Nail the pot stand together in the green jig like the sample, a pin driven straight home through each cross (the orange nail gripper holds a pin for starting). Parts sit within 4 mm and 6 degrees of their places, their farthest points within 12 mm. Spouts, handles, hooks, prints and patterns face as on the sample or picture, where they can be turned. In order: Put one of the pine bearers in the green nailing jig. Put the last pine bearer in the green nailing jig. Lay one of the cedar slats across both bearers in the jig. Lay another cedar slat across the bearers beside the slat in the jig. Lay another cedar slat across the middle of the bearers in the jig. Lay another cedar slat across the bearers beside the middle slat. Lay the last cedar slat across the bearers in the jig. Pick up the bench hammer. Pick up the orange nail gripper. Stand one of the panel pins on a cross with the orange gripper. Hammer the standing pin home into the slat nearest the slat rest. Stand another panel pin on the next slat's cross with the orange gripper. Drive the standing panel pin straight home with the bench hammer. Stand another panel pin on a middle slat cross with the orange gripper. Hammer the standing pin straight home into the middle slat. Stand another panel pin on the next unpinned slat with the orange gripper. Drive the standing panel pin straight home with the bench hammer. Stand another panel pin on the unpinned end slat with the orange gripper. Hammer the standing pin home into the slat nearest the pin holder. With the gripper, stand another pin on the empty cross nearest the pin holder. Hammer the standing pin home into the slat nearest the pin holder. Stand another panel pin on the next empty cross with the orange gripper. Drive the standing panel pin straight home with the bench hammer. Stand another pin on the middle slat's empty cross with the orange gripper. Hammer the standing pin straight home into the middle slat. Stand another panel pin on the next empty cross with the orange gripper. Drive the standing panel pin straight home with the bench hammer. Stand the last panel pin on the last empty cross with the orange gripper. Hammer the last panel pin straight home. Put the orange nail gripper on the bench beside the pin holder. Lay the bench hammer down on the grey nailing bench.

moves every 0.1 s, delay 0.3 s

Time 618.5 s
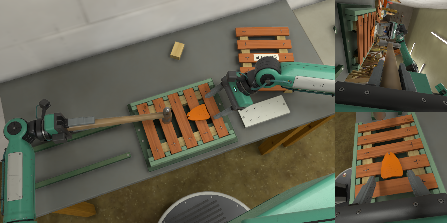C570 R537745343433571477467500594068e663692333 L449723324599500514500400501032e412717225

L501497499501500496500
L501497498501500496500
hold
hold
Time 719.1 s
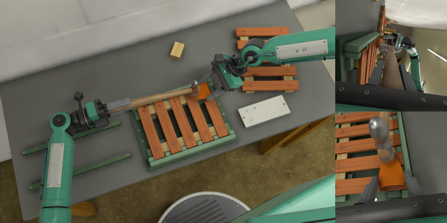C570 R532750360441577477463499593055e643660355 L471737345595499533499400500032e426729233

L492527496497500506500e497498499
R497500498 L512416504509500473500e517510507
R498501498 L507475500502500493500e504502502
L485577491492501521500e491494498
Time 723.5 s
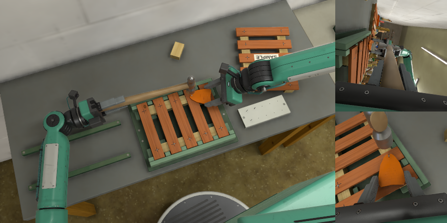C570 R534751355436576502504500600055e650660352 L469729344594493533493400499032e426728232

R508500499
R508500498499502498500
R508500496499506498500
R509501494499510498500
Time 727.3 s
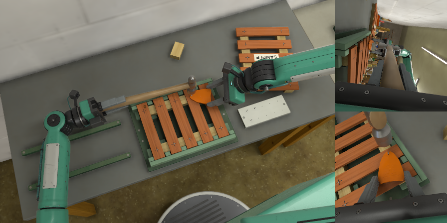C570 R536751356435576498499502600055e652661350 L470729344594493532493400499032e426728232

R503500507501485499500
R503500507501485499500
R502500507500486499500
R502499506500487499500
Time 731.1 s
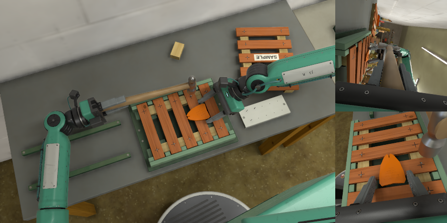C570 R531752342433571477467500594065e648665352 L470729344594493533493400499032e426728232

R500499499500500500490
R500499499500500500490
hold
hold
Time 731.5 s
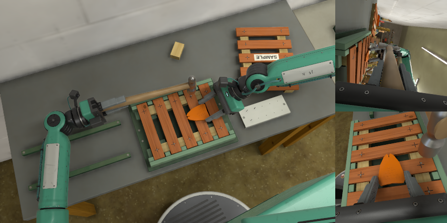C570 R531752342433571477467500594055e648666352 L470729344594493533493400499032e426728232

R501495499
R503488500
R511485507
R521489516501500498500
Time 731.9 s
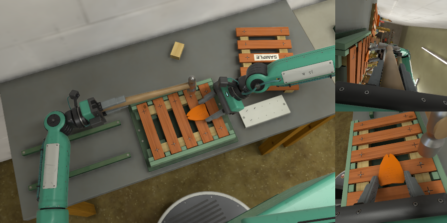C570 R531752342433571477467500594055e649666352 L470729344594493533493400499032e426728232

R525493519 L501498498
R522496516501500498500 L502500496501500496500
R514498510 L502500496
L501499497
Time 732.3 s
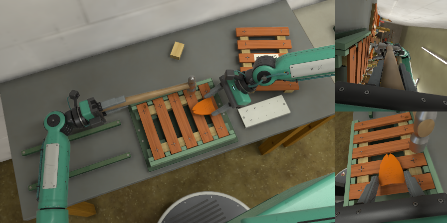C570 R537747347435572477467500594055e654664349 L470729344594493533493400499032e426728232

R500499500
hold
hold
L508478501504500491500
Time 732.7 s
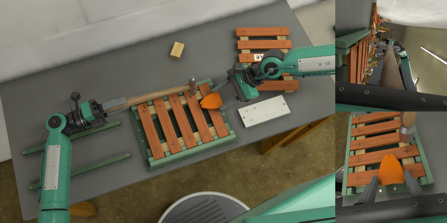C570 R542746350435573477467500594055e659663345 L471730343594492533492400499032e426729232

L516459503506500484500
L518450504506500482500
L513466502504500488500
L494545497496500512500
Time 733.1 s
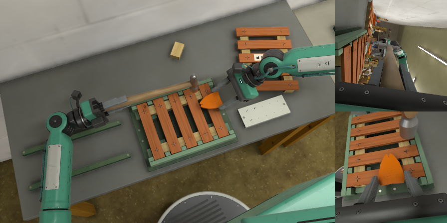C570 R542746351435573478467500594055e659663345 L473725344593485532486401496032e427730232

L479608491489501531500e479485496
L492527496497500507500e491493499
L512418504510500474500e515509507
L508474500503500494500e503502503
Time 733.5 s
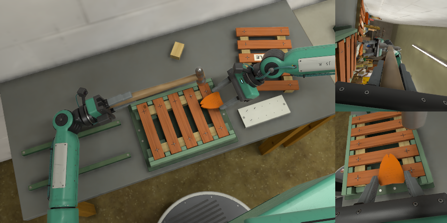C570 R543746351435573478467500594055e659663345 L475730344594489533489401498032e431732233

L486576491492501521500e490493498
L493526496496500506500e497498499
L511418504509500474500e517510507
L505473500503500494500e503501502
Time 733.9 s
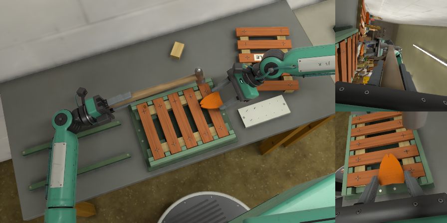C570 R543746351435573478467500594055e659663345 L475730344594489533489401497032e429731233

L486575491493500520500e491493499
L494525496497500506500e497498499
L512416505510500474500e517510508
L506473501503500494500e504502503
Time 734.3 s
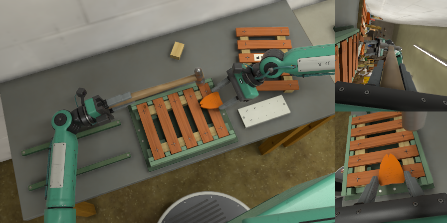C570 R543746351435573478467500594055e659663345 L474731344594490533490401498032e429731233

L486575491493501520500e492494499
L494527495497500506500e497499499
L513415505510500473500e516510507
L505475500503500494500e503501503
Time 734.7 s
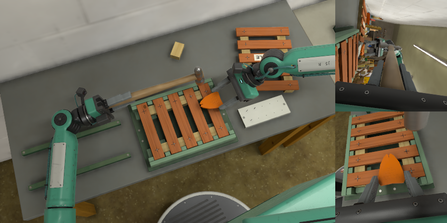C570 R543746351435573478467500594055e659663345 L474731344594491533491400498032e429731233

L485576491492501520500e492494499
L493526496497500506500e498499499
L513414505510500473500e517511507
L506473500503500494500e503501502
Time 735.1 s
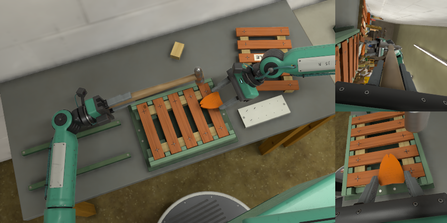C570 R543746351435573478467500594055e659663345 L474732344594491533491400498032e429731233

L486574491493501520500e492493499
L494526496497500506500e498499499
L512416505509500474500e516511507
L506471501503500493500e503502502
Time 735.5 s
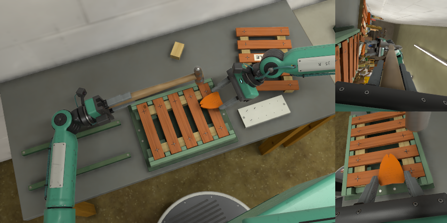C570 R543746351435573478467500594055e659663345 L474731344594490533490400498032e429731233

L485574491493500520500e492493498
L487545493495500511500e494495497
L502446500507500482500e508505503
L505452500505500488500e504503501
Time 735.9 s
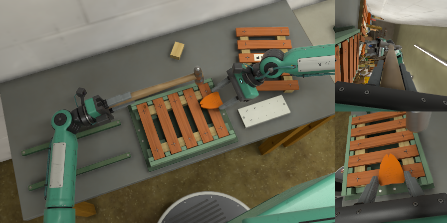C570 R543746351435573478467500594055e659663345 L474731344594490533490400498032e429731233

L494499495501501499500e500500501
L491521495498501504500e498499500
L495506498e502501501
L499498499e506503502
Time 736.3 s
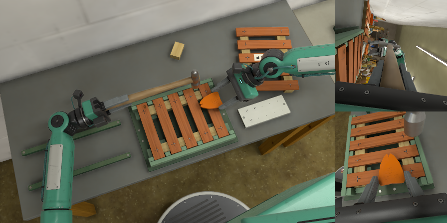C570 R542746351435573478467500594055e659663345 L472727343594488533488401497032e428730232

Le506503502
hold
hold
L509479498503499490500
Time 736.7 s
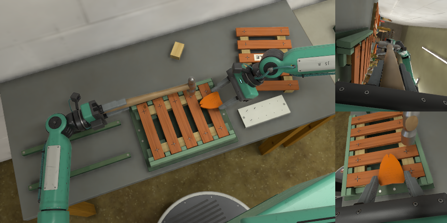C570 R542746351435573478467500594055e659663345 L470732343594493532493400499032e426729231

L518460498506499484500
L520451499507501481500
L513466501505501487500
L494546497496500512500
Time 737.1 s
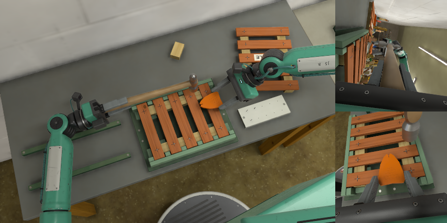C570 R542746351435573478467500594055e659663345 L473727343593485533486401497032e427730231

L479609492489500532500e479485495
L492527495497500507500e491494499
L512416503510500473500e516510506
L508471500503500493500e503502502
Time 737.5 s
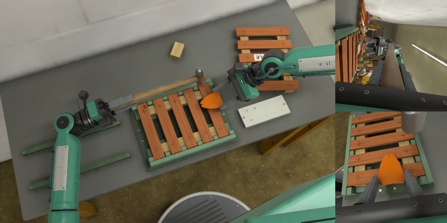C570 R543746351435573478467500594055e659663345 L475732342594489533489401498032e431733231

L485574492492501521500e489491499
L486545494494500512500e492495498
L500449501506500484500e508505503
L505454499505500487500e505504501
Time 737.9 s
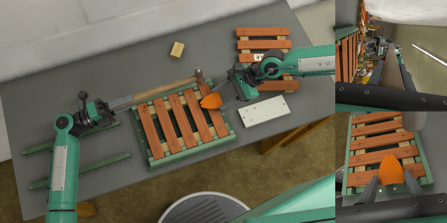C570 R543746350435573478467500594055e659663345 L475731342594488533488401497032e430732231

L493501494501501500500e499499500
L490522494498500505500e497498499
Le502500501
Le505503502
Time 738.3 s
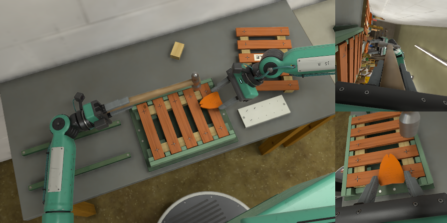C570 R542746351435573478467500594055e659663345 L473728341594486532486401497032e428731230

Le505503503
Le504503503
Le504502503
Le504502503
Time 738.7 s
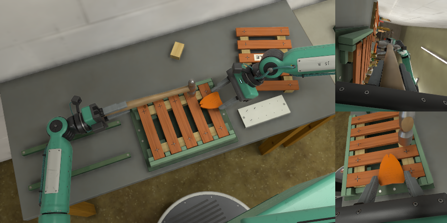C570 R542746351435573478467500594055e659663345 L471733341594492533492400498032e426730229

L501497499e504502503
L501497499e504503503
Le504502503
Le504502503
Le504502503
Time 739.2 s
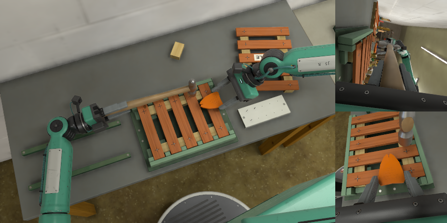C570 R542746351435573478467500594055e659663345 L471733341594492533492400498032e427730229

Le504503503
Le504502503
L505487500502500494500e506504504
L512469503504500488500e512508506
L517455505506500483500e517511509
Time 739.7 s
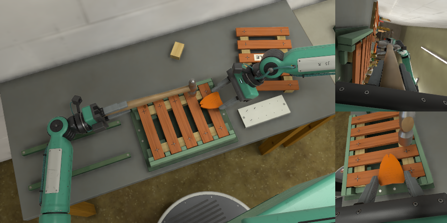C570 R542746351435573478467500594055e659663345 L471733341594492533492400498032e427730229

L516450504506501482500e518510510
L504500500501501499500e505502505
L484593493491500527500
L482582493492500523500
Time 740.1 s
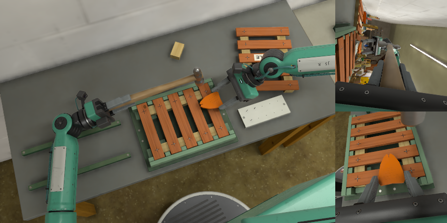C570 R542746351435573478467500594055e659663345 L476720343591475532476403493032e430732231

L506455501505500484500
L515431503507500480500
L494530495498500509500e491493500
L483575491492500520500e483488496
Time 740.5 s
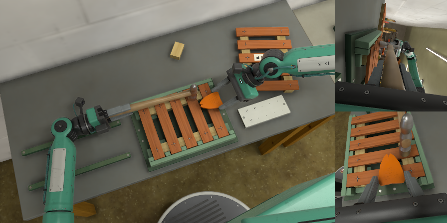C570 R542746351436573478467500594055e659663345 L473739342594495533494400500032e428731231

L493490497501500495500e499499500
L505442501506500482500e509506502
L497476497503500493500e503502501
L490519494498500504500e498498499
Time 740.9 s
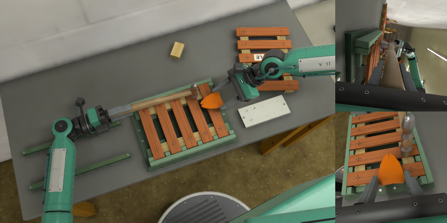C570 R542746351435573478467500594055e659663345 L472740341594497533496400500032e427730230

L491516496499500503500e498498500
Le503502502
Le505503503
Le504503503
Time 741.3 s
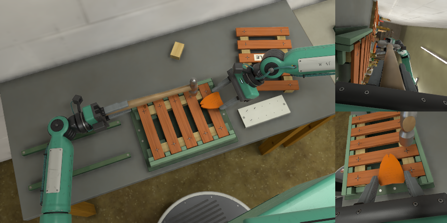C570 R542746351435573478467500594055e659663345 L471733341594493533493400499032e427730230

Le504502503
Le504502503
R506499499 L495495498e502501501
R516499498500501500500 L489492495e499500499
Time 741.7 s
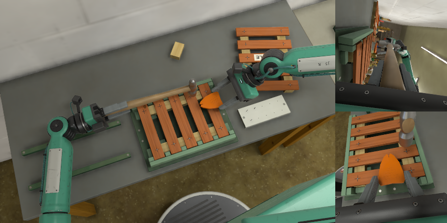C570 R542746351435573478467500594055e659663345 L471733341594492533492400498032e427730230

R528498498500503500500 L481487492e495496497
R539498498500503500500 L475483490501500496500e492494496
R547498498500504501500 L474482490e492494496
R549499498500504501500 L479486492e495496497
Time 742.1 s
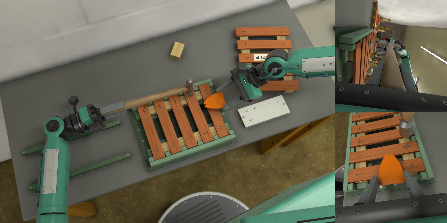C570 R547746351435573478468500595055e662663343 L468732340594492533492400499032e426730229

R550499498500504501500 L487490494e498498499
R550499499500504500500 L494495497502500497500e501501501
R550499499500504500500 Le503502502
R549500499500504500500
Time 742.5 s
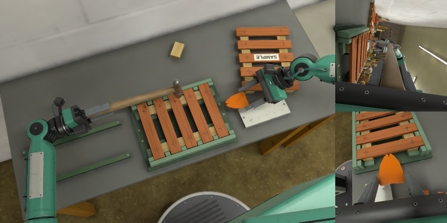C570 R566746350433572482474499597055e676661330 L458726337594491532491400499032e421726226

R541507499500503500500
R529517500
R518523501500501500500
R509523501
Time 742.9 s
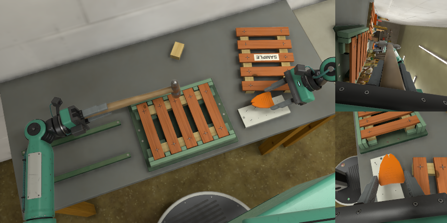C570 R587746350432572487480499598055e688657313 L457726336594490532491400498032e421726226

R504516500
R501507499
R500501498
hold
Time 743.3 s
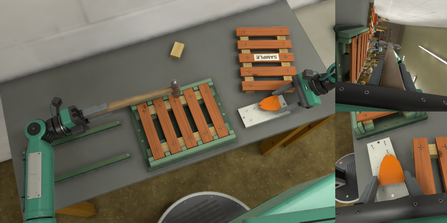C570 R594756351431572487481499598055e688657312 L457726337594490532491400498032e421726226

hold
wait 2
R499498499
hold
hold
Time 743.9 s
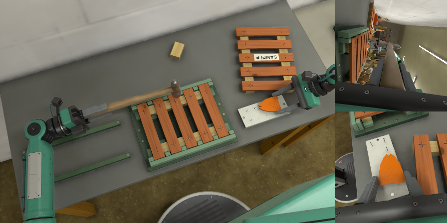C570 R595757351431572487481499598055e688657313 L457726336594490532491400498032e421726226

hold
R492498497501500497500
R485497495501500494500
R483498495501500495500 L499498498
R487499495
R493499497
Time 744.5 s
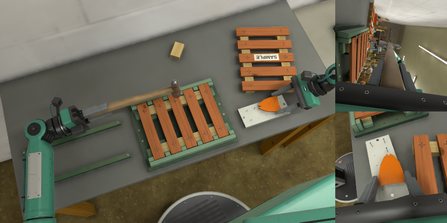C570 R593757351433573488481499598055e688657313 L458726336594490532491400498032e421726226

hold
R495500496499499504500
R496501496499499507500
R499501496499500507500
